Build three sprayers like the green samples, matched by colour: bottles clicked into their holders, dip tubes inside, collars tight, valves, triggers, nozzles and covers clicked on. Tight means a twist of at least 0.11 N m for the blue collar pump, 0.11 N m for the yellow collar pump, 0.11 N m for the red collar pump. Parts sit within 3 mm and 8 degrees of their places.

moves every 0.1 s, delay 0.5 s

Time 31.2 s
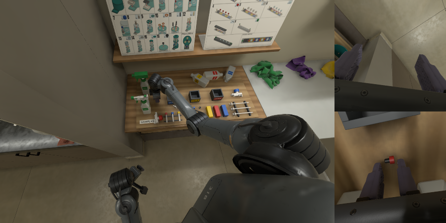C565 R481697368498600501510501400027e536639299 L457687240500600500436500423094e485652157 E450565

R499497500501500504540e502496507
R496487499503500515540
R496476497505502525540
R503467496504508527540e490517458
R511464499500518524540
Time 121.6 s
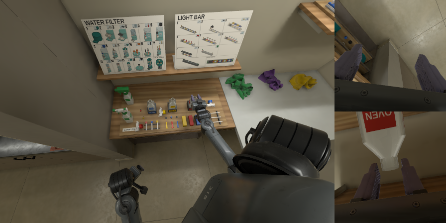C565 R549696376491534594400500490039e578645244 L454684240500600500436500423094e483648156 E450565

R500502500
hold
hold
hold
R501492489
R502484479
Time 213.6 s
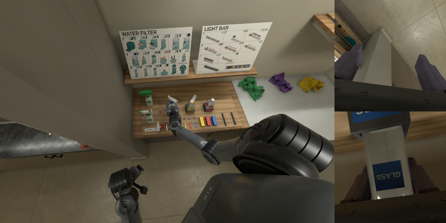C564 R512730374490550586401500489059e559652270 L461687240500600500436500423094e491652157 E450565

hold
hold
R501507497499499499500
R502512495498499499500
R502516494497500499500
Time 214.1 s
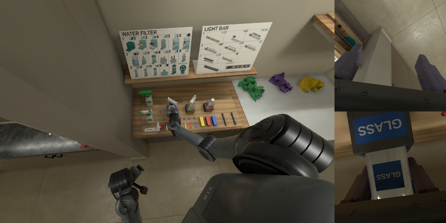C564 R511736374491550586401500489059e555651273 L461687240500600500436500423094e491652157 E450565

R503519493495500499500
R503520492
hold
hold
R502514495498500499500
R501508497499500499500
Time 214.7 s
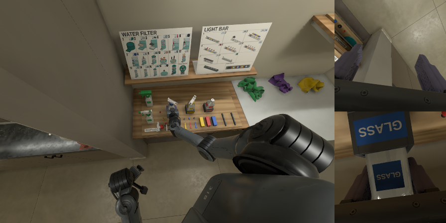C564 R511737374490550586401500489059e555651273 L461688240500600500436500423094e491652156 E450565

R501503499500500500500
R500498501501500500500
R500497501
hold
hold
hold
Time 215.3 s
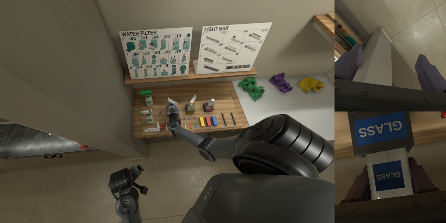C564 R511737374490551586401500489059e555651272 L461687240500600500436500423094e491652156 E450565

R500497501501500500513
hold
hold
hold
hold
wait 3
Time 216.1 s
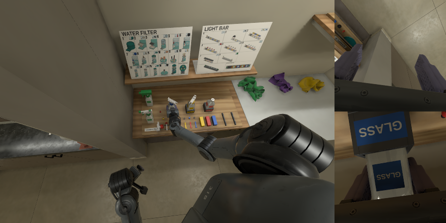C564 R511737374490551586401500489059e555651273 L461687240500600500436500423094e491652157 E450565

hold
R501494488
R502487475
R504486467
R502484467499498499464
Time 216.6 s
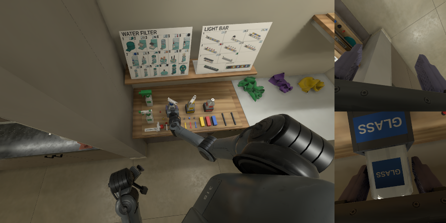C564 R511736375490550586401500489072e556651273 L461687240500600500436500423094e491652157 E450565

R495482466492490496500
R489482464484481492500
R487477467479475489500
R485471471477472487500
R489467482477472485500
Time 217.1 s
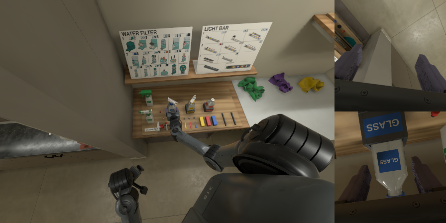C564 R512729362490551585401500488072e564652259 L461687240500600500436500423094e491652157 E450565

R494465495476474483500
R502466516476476481500
R508470533477479481500
R512478543478483482500
R512485547480486484500
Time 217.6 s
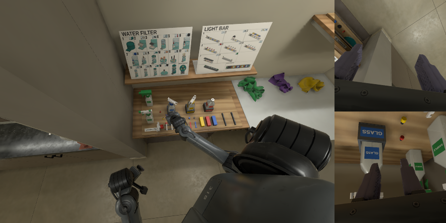C564 R506716345473582551417508445036e584650256 L461687240500600500436500423094e491652157 E450565

R510489543486491489500
R507494532493495493500
R504499515497498496500
hold
R500500500
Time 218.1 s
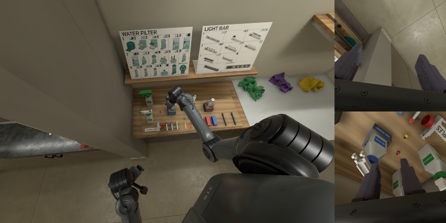C564 R510702362493600507445502417036e555650280 L461687240500600500436500423094e491652157 E450565

hold
R500502500
R500512500500499500500
R500521500
R500523500
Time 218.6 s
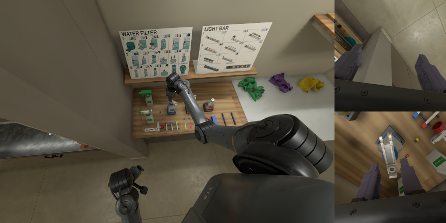C564 R512700371500600500449500414036e552646291 L461687240500600500436500423094e491652157 E450565

R500519500
R500510500
R500503501
hold
R500500500500499500479
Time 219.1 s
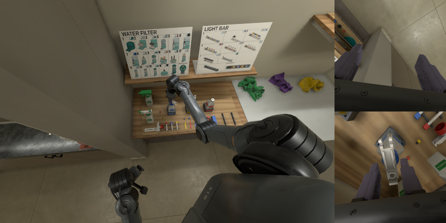C564 R512708371500600500450500414036e554646292 L461687240500600500436500423094e491652157 E450565

hold
hold
hold
hold
hold
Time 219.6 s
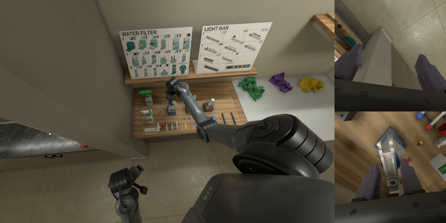C564 R512710371500600500450500413036e554646293 L461687240500600500436500423094e491652157 E450565

R500500500500502500500
R500501500500508500500
R500502501500517500490
R500502501500530500500
R500502500501541500500
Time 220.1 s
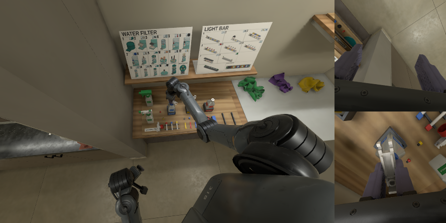C564 R512710371500600500450500413021e554646293 L461687240500600500436500423094e491652157 E450565

R500502500500547500500
R500502501500548500500
R500501500501548500500
R500501501501548500500
R500501501500548500500
